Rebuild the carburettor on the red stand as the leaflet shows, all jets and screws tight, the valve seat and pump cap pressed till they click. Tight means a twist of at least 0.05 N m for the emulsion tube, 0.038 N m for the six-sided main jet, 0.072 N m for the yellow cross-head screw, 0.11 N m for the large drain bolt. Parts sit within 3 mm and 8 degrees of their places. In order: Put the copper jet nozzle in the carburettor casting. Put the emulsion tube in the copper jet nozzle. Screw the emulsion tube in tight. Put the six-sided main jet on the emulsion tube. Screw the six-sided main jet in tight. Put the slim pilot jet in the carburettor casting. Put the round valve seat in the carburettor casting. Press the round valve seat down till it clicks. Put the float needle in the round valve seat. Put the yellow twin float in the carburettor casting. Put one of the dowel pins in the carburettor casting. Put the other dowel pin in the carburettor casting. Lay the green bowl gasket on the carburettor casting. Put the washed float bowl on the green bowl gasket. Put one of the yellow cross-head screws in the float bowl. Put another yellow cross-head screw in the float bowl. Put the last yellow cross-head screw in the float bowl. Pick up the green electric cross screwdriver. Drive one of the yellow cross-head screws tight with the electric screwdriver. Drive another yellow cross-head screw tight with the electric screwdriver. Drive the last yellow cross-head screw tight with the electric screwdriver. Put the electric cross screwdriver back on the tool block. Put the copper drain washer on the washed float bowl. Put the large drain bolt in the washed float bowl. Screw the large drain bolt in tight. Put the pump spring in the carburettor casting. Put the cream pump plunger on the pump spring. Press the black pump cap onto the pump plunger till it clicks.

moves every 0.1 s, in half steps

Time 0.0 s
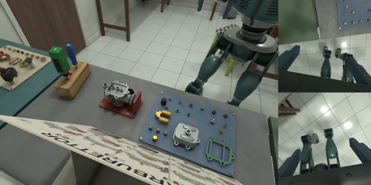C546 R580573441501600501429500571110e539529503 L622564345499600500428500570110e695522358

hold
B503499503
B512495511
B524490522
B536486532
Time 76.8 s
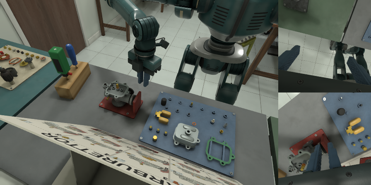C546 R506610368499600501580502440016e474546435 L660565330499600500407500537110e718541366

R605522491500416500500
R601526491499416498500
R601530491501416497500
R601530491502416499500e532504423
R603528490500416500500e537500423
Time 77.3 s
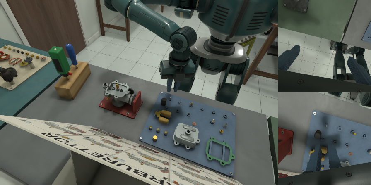C546 R534617365499600501599501516016e480547417 L660565329499600500407500537110e718541366

R601528491499418498500
R591528493499424498500
R578528494499432498500
R554534495500454500500
R532540497500476500500
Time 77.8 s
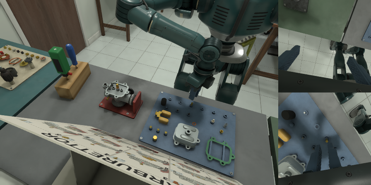C546 R555626364499600501573500568016e492551400 L660565329499600500407500537110e718541366

R513536500
R502526499
R500514500
hold
hold
R500508500
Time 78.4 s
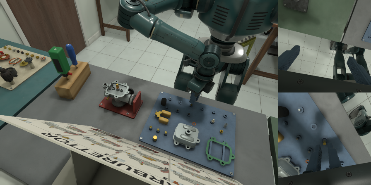C546 R556631364499600500572500569016e493554398 L660565329499600500407500537110e718541366

R500518500
R500520500
R500518500
R500516500
R500512500
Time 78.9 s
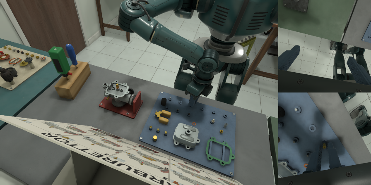C546 R556635364499600500572500569016e494557397 L660565329499600500407500537110e718541366

R500506500
hold
hold
R500500500500500500484
hold
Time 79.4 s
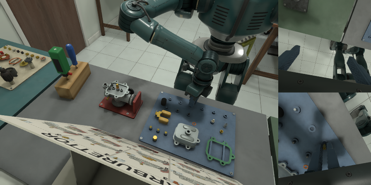C546 R556636364499600500572500569007e494557397 L660565329499600500407499537110e718541366

hold
hold
hold
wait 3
R500482500
R498458501
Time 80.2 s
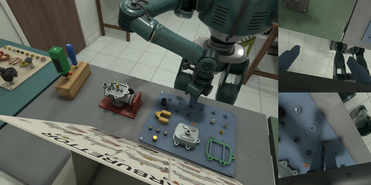C546 R556633364499600500572500569006e493557397 L660565329499600500407500537110e718541366

R486434503500498500500e488458515
R470420502500494500500
R441430503500490500500
R415448506500486500500
R404458507500486500500
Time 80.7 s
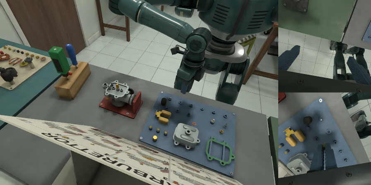C546 R541616365500600500566500575006e485547408 L660565329499600500407499537110e719540366

R402460506500486500500
R402460506501484502500
R400462507501484502500
R400468507502484499500
R398474508500484500500
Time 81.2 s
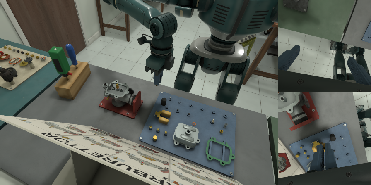C546 R514606366501600500554499584006e475545428 L660565329499600500407499537110e719540366

R395482507501484502500
R395490507501484502500
R402496506500486500500
R411500506500488500500e497500529
R430506505501490502500
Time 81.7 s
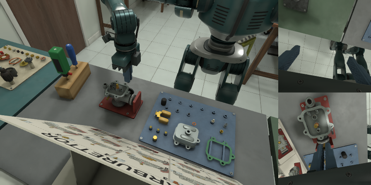C546 R487604368501600501543499590006e473547441 L660565330499600500407500537110e718540366

R450512503501492502500
R474522502
R489530501498498501500
R497530499
R500524500500500500500
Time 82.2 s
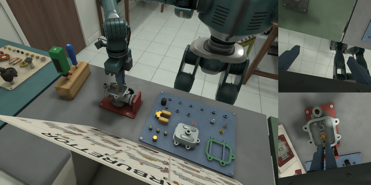C546 R482611368501600501540499592006e472549442 L660565329499600500407500537110e718541366

R500514500
R500504500
hold
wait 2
R502502499
R502506499
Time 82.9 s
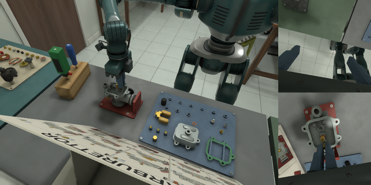C546 R482612368501600501540499592006e472550442 L660565329499600500407500537110e718541366

R502506499501500502500
R500506500
R500506500
R500506500
R500506500
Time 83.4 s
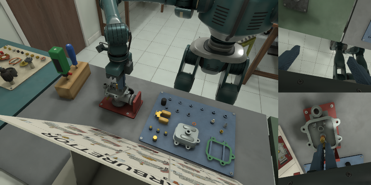C546 R482614368500600501540499592006e472550441 L660565329499600500407500537110e718541366

R500508500
R500508500
R500506500
R500506500
R500506500
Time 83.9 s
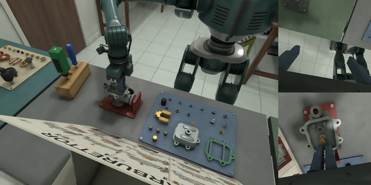C546 R482616368500600501540499592006e472551441 L660565329499600500407500537110e718541366

hold
hold
R500500500500500500510
R500500500500500500504
hold
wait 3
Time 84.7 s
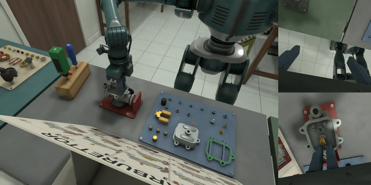C546 R482616368500600501540499592009e472551441 L660565329499600500407500537110e718541366

R500480500
R505460497500500500511
R529456487500494500500
R558466477500486500500
R582484467500480500500e511480452
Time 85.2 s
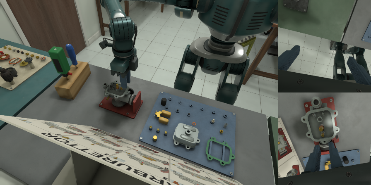C546 R489608366500600501535499594020e473548438 L660565330499600500407500537110e718541366

R593502463500478500500
R600512462500478500500
R600516462500478500500
R597516461500476500500
R597518461499476498500
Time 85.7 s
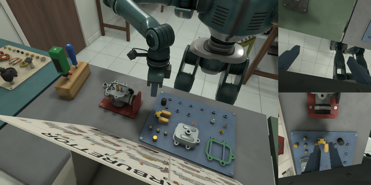C546 R515610355499600501514499599020e479546419 L660565329499600500407500537110e718541366

R599520460499476498500
R599520460500478500500e547500422
R600520462500478500500
R598520463499476498500
R595520462499476498500
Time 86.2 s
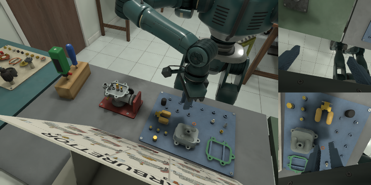C546 R543616345499600501492499600020e493548398 L660565329499600500407500537110e718541366

R595520462500478500500
R597520461500478500500
R597520461497476499500
R590520465497478499500
R580522468500480500500
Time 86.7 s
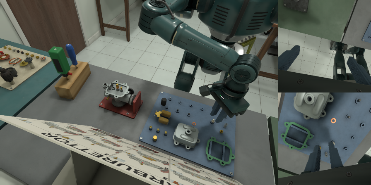C546 R569621335499600500471499596020e513553383 L660565329499600500407500537110e718541366

R558530477500486500500
R534538487497492499500
R515536494
R504528498
R502514499500500500500
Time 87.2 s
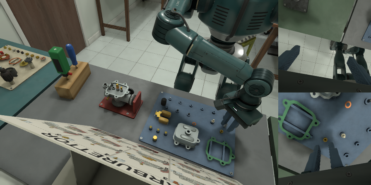C546 R578630331499600500464500593020e522558379 L660565329499600500407500537110e718541366

R499504498
hold
R498500501
R498502501
R496512502
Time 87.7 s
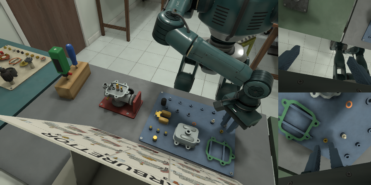C546 R578631331499600500464500593020e523559378 L660565329499600500407500537110e718541366

R495524503
R496528505
R499526503
R500520500
R500514500
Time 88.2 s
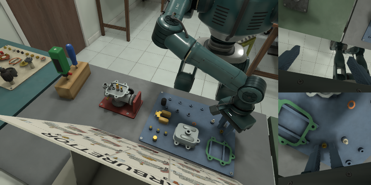C546 R577637332499600500464500593020e522562379 L660565329499600500407499537110e718541366

R500508500
hold
hold
R500500500500500500480
hold
hold
